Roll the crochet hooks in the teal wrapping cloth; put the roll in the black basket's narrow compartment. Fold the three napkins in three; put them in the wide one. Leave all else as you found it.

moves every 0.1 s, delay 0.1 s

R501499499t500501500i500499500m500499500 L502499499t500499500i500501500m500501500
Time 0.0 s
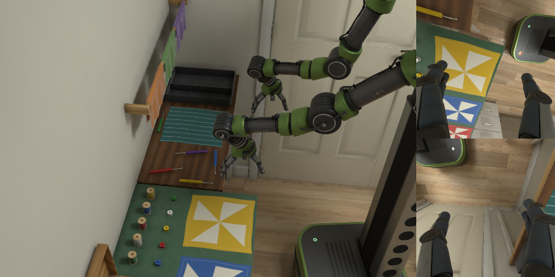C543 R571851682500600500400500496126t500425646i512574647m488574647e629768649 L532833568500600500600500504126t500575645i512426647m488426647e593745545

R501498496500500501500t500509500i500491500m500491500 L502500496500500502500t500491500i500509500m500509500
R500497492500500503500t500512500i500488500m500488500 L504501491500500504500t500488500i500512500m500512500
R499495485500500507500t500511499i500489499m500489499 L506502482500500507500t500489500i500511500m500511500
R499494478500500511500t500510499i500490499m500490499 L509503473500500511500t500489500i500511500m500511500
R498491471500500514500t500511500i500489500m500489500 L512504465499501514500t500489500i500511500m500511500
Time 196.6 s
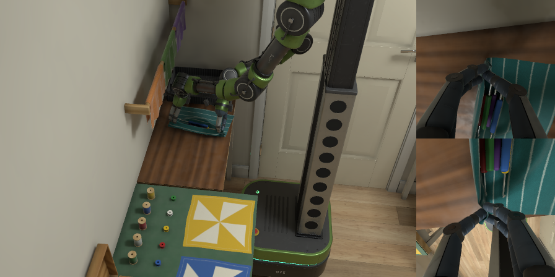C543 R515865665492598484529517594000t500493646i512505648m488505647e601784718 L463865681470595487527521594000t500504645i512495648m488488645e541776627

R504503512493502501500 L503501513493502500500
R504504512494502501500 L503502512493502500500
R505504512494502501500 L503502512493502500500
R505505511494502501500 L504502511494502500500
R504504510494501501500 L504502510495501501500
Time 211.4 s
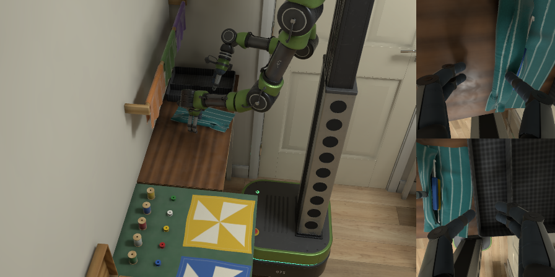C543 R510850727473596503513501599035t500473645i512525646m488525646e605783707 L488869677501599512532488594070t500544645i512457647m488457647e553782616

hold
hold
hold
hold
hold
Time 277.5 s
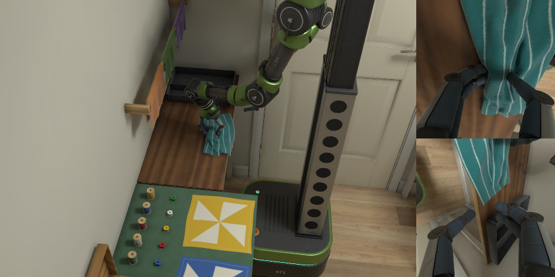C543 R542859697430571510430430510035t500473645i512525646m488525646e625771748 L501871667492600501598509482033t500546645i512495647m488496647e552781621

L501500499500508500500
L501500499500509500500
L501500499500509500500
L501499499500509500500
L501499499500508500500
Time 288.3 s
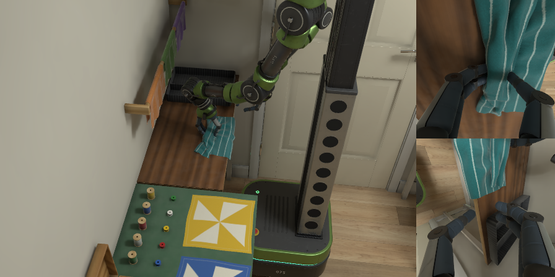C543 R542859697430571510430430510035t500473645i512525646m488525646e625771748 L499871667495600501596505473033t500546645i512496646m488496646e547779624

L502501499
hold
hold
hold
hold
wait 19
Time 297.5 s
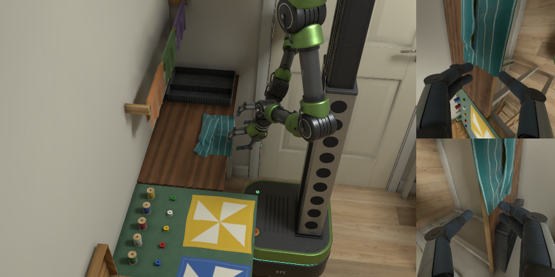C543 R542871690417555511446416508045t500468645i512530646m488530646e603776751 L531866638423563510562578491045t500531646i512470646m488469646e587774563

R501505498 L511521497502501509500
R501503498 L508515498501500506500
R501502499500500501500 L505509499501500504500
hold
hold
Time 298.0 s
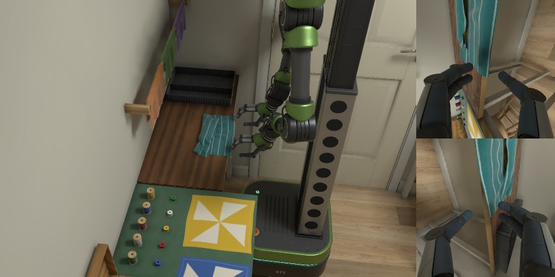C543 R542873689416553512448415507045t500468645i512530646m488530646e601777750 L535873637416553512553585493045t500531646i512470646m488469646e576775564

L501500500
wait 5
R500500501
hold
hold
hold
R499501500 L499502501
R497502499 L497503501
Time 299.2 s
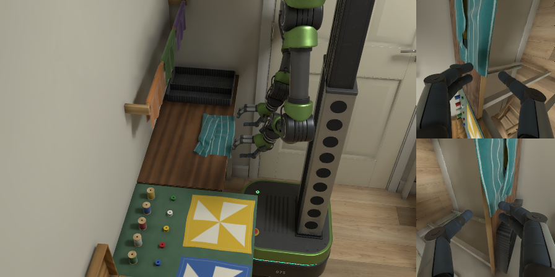C543 R542873689416553512448415507045t500468645i512530646m488530646e601777750 L535873637416553512552585493045t500531646i512470646m488469646e576775564

R494504499 L493505502
R492506498 L491506502
R490508499 L488508503
R489508499500500499500 L487508503499500500500
R487507499 L486508503
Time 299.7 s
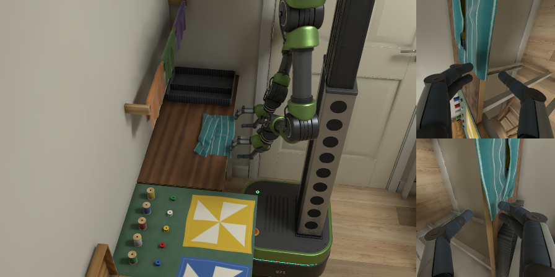C543 R539876689416553512448415507045t500468645i512530646m488530646e603778746 L531876638416553512552585493045t500531646i512470646m488469646e581777567

R486506500 L485506503
R487504501 L485504502
R488503502 L486501501
R490502502 L488500501
R493501501 L492500501
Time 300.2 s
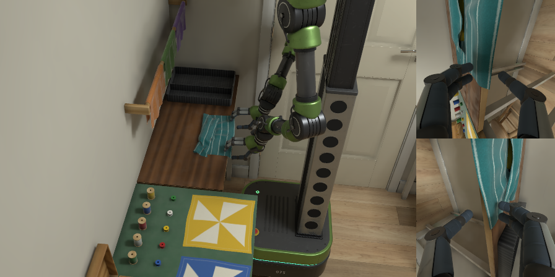C543 R534878689416553512447415507045t500468645i512530646m488530646e607779741 L525877638416553511553585492045t500531646i512470646m488469646e587778572

R496500500 L495500501
R498500500
hold
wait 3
R500501500
R500502500
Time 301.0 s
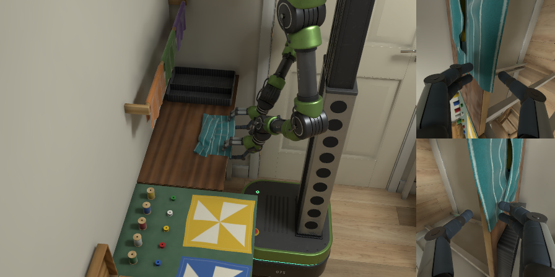C543 R533878689416553512447415507045t500468645i512530646m488530646e607779740 L524878639416553511552585492045t500531646i512470646m488469646e588778573

hold
R501502500
R501502500
R501502500
R500502500
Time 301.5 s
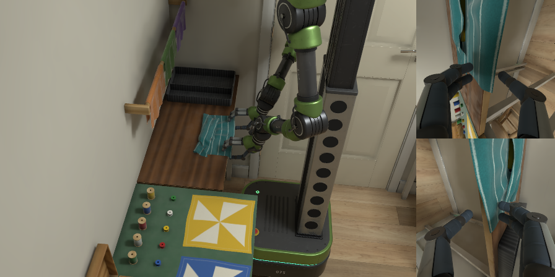C543 R533879689416553512447415507045t500468645i512530646m488530646e607780740 L524878639416553511552585492045t500531646i512470646m488469646e588778573

R500502500
R500502500
R500502500
R500502500
R500502500
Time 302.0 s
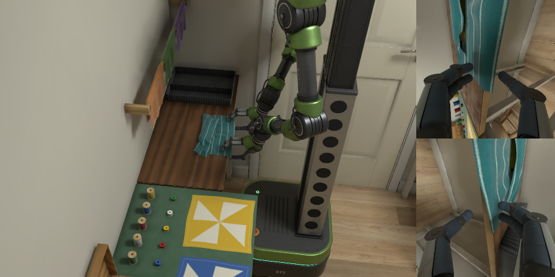C543 R533880689416553512447415507045t500468645i512530646m488530646e606780739 L524878639416553511552585492045t500531646i512470646m488469646e588778573

hold
hold
hold
hold
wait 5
R501501500
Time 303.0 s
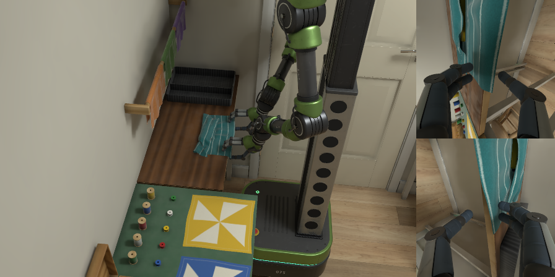C543 R533880689416553512447415507045t500468645i512530646m488530646e606780739 L524878639416553511552585492045t500531646i512470646m488469646e588778573

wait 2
R500501500
hold
R500501500
R500501500
R500502500
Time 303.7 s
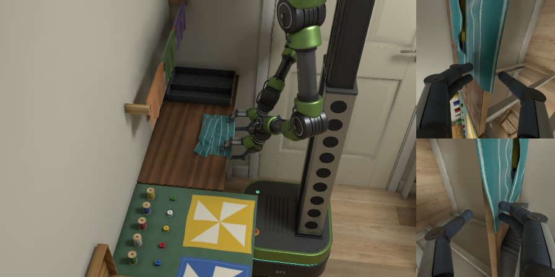C543 R533881689416553512447415507045t500468645i512531646m488531646e606780739 L524878639416553511552585492045t500531646i512470646m488469646e588778573

hold
hold
R500500500
Ri500497500
Rm500498500
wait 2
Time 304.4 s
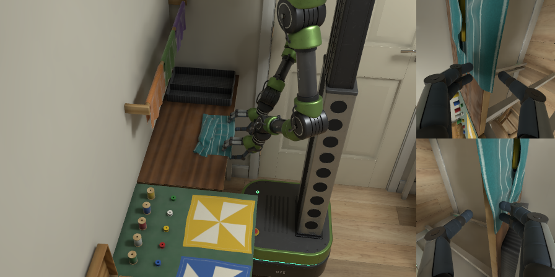C543 R533881689416553512447415507046t500468645i512532647m488531646e606780739 L524878639416553511552585492045t500531646i512470646m488469646e588778573

Ri500497500m500498501
hold
Ri500496500m500497500
Rm500497500
R501500500
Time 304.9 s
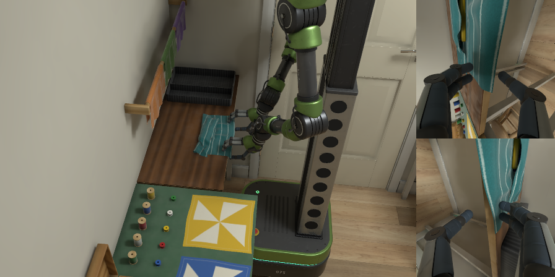C543 R533881689416553512447415507046t500468645i512531647m488531647e606780739 L524878639416553511552585492045t500531646i512470646m488469646e588778573

R502500500
R504500500
R504501500m500497499
R505501500
R505501500
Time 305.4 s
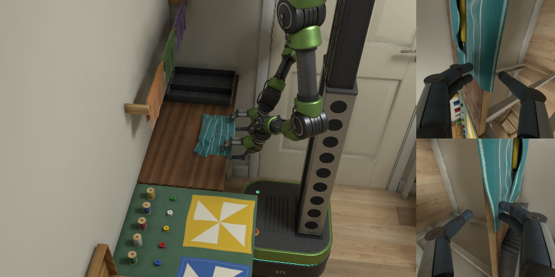C543 R534881689416553512447415507045t500468645i512531647m488531647e605780740 L524878639416553511552585492045t500531646i512470646m488469646e588778573

R505501500i500496499m500497499
R505501500
R504501500
hold
hold
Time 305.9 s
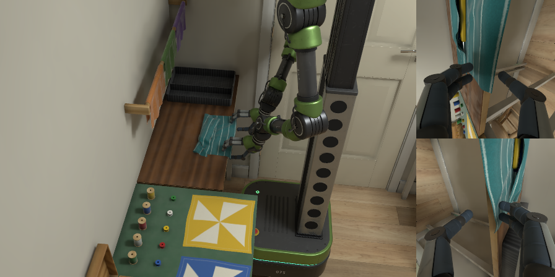C543 R535881689416553512447415507045t500468645i512531647m488531647e605780741 L524878639416553511552585492045t500531646i512470646m488469646e588778573

hold
Ri500495499
hold
hold
hold
hold
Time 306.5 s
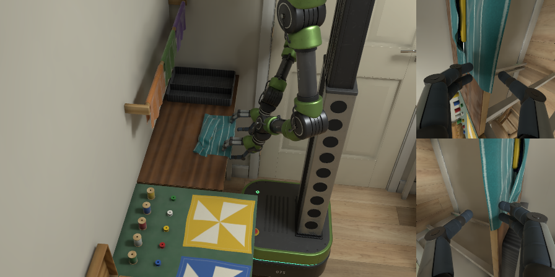C543 R535881689416553512447415507045t500468645i512531647m488531646e605780741 L524878639416553511552585492045t500531646i512470646m488469646e588778573

hold
hold
R501500500
R501499500 L500499500
R500498500 L500498500
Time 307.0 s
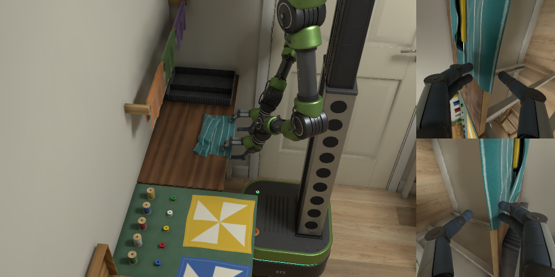C543 R535881689416553512447415507044t500468645i512530646m488530646e604780741 L524877639416553511552585492045t500531646i512470646m488469646e588778573

R499497501 L501497500
R498495501 L501497500
R497495501i500498500m500501500 L501496500
R495495501i500502500m500502500 L500496500
R494495501i500503500 L500496500
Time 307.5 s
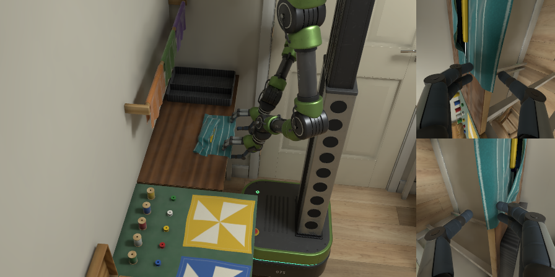C543 R534879689416553512447415507042t500468645i512527646m488529646e606779741 L524876639416553511552585492045t500531646i512470646m488469646e588778572

R494496501 L500496500
R494496501i500502500 L500496499
R495495501 L501496500
R495494500 L501496500
R497493500 L501495500
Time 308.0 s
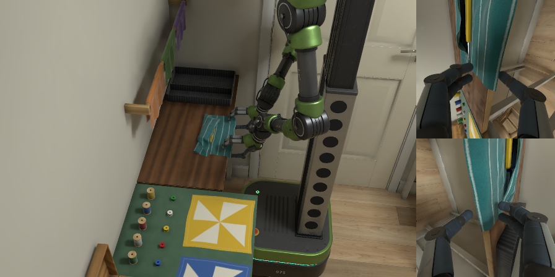C543 R532877689416553512447415507044t500468645i512530646m488530646e608779740 L524875639416553511552585492045t500531646i512470646m488469646e589777571

R498493500 L500496500
R500492500 L500496500
R500492500 L500496500
R500492500 L500496500
R500492500 L500496500
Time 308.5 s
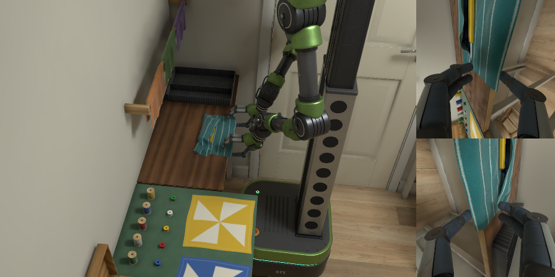C543 R531874690416553512447415507044t500468645i512530646m488530646e609779741 L524873639416553511552585492045t500531646i512470646m488469646e589777570

R500492500 L500496500
R500494500 L500496500
R500495500
L500498500
hold
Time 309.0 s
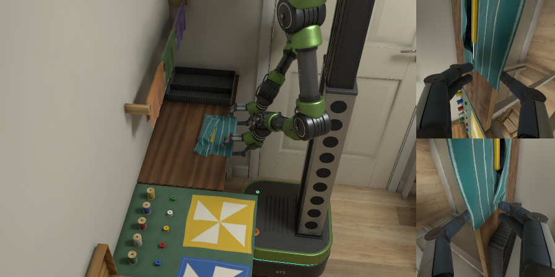C543 R531872689416553512447415507044t500468645i512530646m488530646e610778742 L524872639416553511552585492045t500531646i512470646m488469646e589777570

hold
hold
hold
hold
hold
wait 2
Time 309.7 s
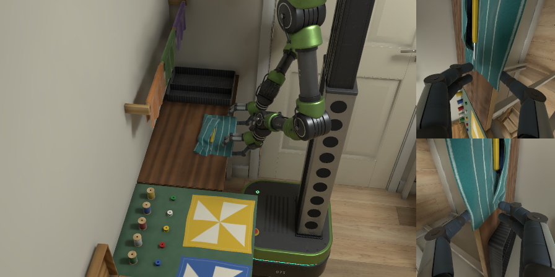C543 R531872689416553512447415507044t500468645i512530646m488530646e610778742 L524872639416553511552585492045t500531646i512470646m488469646e589777569

hold
R501500500t500504500i500497500m500497500 L501500500t500496500i500504500m500504500
R502500500t500505500i500496500m500496500 L502501500t500495500m500505500
R502501500 Lt500495500i500504500
R502501500t500505500i500496500m500496500 L503501500t500495500i500504500m500505500
R502502500t500505500i500496500m500496500 L502501500t500495500i500504500m500505500
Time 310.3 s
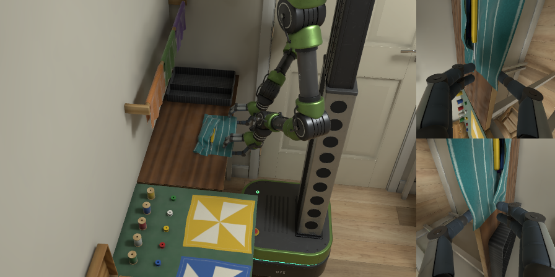C543 R532872689416553512447415507035t500474645i512526646m488526646e609778743 L525872639416553511552585492034t500526646i512475646m488474646e589777569

L503502499t500495500i500504500
R503501499t500505500i500496500m500496500 Lt500495500i500504500m500505500
R503501499i500497501m500496501 L502502499t500495500i500504500m500504500
Rt500504501i500497501m500496501 L502501500t500495500i500504500m500505500
R502502500t500504500i500496500m500496500 L503501500t500495500i500504500m500505500
